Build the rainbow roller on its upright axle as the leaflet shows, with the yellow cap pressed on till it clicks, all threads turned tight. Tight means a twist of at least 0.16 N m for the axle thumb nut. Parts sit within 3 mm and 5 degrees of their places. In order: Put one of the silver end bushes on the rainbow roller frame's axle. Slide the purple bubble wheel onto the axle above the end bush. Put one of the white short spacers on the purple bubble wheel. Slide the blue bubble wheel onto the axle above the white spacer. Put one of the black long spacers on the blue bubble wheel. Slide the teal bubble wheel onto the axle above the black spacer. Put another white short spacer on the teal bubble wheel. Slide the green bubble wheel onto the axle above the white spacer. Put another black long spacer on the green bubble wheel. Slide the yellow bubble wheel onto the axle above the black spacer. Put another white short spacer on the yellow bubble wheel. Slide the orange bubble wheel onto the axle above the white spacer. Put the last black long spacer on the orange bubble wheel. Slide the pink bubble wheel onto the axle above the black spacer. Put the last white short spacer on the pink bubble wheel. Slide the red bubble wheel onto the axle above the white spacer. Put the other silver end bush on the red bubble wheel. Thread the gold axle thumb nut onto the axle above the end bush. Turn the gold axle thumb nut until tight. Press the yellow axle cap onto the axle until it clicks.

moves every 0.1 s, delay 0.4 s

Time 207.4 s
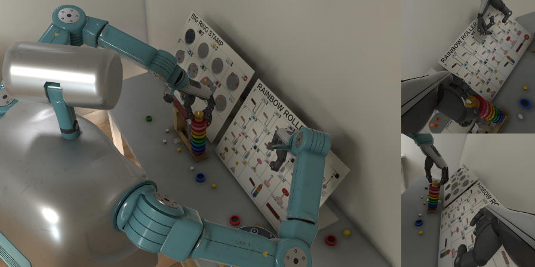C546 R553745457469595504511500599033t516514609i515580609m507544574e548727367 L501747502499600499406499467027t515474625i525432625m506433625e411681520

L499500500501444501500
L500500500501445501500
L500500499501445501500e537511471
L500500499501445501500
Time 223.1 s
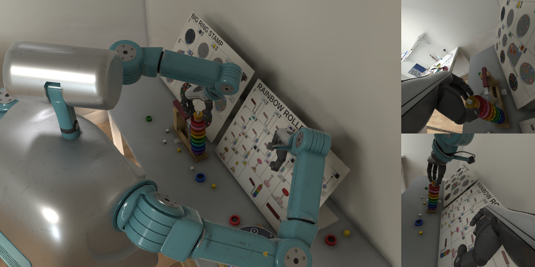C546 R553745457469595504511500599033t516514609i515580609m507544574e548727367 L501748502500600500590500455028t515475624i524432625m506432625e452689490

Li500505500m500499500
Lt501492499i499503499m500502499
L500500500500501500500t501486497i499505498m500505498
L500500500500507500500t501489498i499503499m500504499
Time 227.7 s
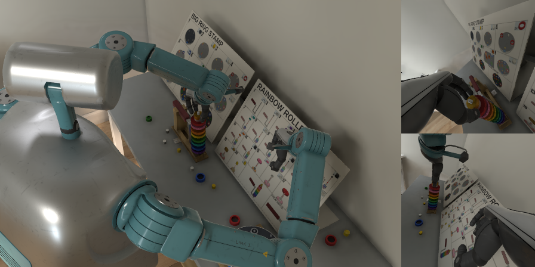C546 R553745456469595504511500599034t516514610i515581612m506543576e548727367 L501747502500600501553501415032t515477624i524429625m506430625e446688499

Rt500497499m501515499
hold
R500501496t500505501i500495501m501495500 L500496500
R501504486500501499500t500511501i500490501m500487500 L500486500
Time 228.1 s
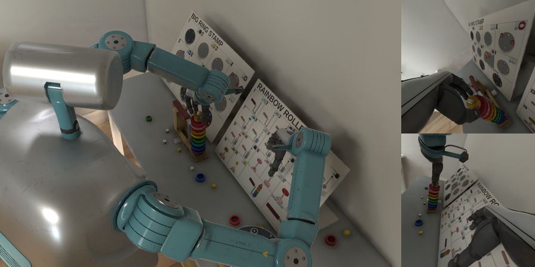C546 R553745456469595504511500599093t515491624i521605624m505592626e548727367 L501747502500600501553501415032t515477624i524429625m506430625e446688499

R503508473500501497500t500515501i500488500 L499477501
R504512459499502496500i500489500m500488500 L496474503500501500500
R505516451499503496500i500489500m500488500 L491480507500504499500e486483510
R508517448499503495500i500487500m500488500 L485494513501509496500
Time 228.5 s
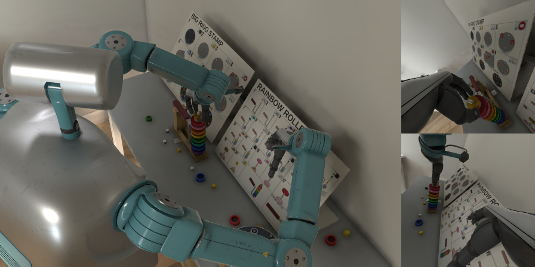C546 R553746456469595504511500599096t515488623i524604625m506605625e548727366 L501747502500600501553501415032t515477624i524429625m506430625e446687499

R511517448499503495500t500501498i500488500m500488500 L480508517501514494500
R516517450498503495500t500507499i500488500m500488500 L475518521501516494500
R520517454498502496500t500512500i500488500m500488500e493439459 L474521522501516494500
R521516461499501496500t500512500i500488500m500489500e500417479 L475520521501515494500
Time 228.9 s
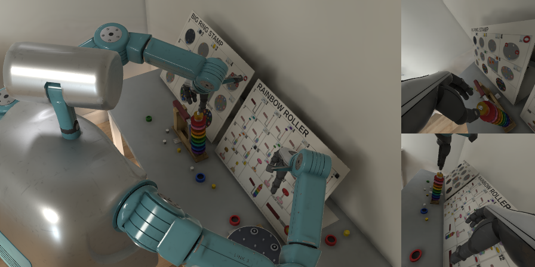C546 R555752437476597504515500599067t515505626i523588625m506586625e544723341 L498737505502600501550500413032t515477624i524429625m506430625e440680504

R524515466499502496500t500512500i500495500m500495500e503422498 L477519519500514494500
R532515465498503495500t500511500i500496500m500497500 L476520520500514494500
R536517465498503495500t500510500 L474522522501515493500
R541519477499503495500t500501500i500496500m500497500 L473522523501516493500
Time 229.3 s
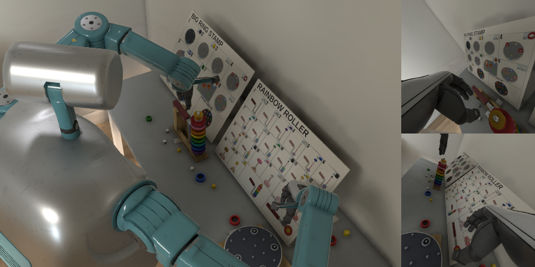C546 R561758418482598503519500598049t515510624i523574625m506573625e541707326 L490743513510599501531498405032t515477624i524429625m506430625e426682514

R543522492499502495500t499500500i500499500m500499500 L472522523501516493500e445511507
R541524508499502496500t499500500 L475520521501515494500e452509502
R536522523499503496500t500505499i500499499m500499499 L479517517501513495500
R534521534t500503500i500501500m500501500 L484513513501509496500
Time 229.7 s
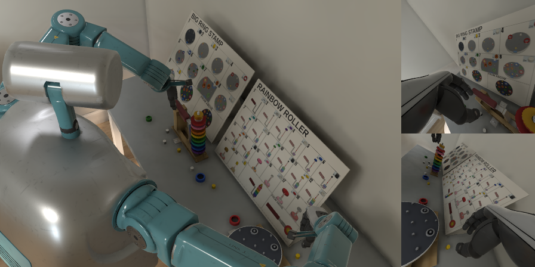C546 R574765403489599502522500598029t516523624i523567625m506567625e541686325 L480752522520598499508497400032t515477624i524429625m506430625e406686522

R534521539499502497500t500503500i500499500m500499500 L489509510500506497500
R532521539499502497500t500505499i500498499m500498499 L494505506500503498500
R530519535499501496500t501507498i500497499m500497499 L498502502500501499500
R523514528499501497500t500500501i500501500m500501500
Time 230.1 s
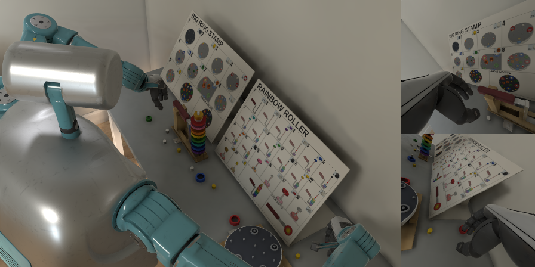C546 R594775406495600502526499597025t515525624i523565625m506565625e543719335 L468761531528596495484499401032t515477624i524429625m506430625e382692523

R515509520499501498500t500497501
R508505511
hold
hold
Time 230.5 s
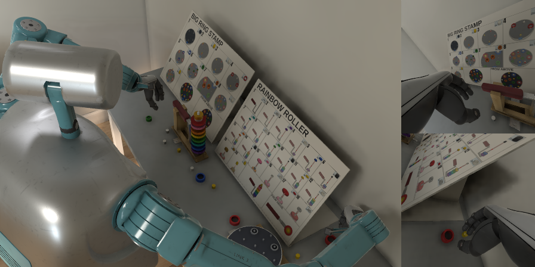C546 R606783420498600501527499596019t515530623i523563624m506564624e546727354 L466763533530595494480500402032t515477624i524429625m506430625e379693523

R500500501
hold
hold
hold
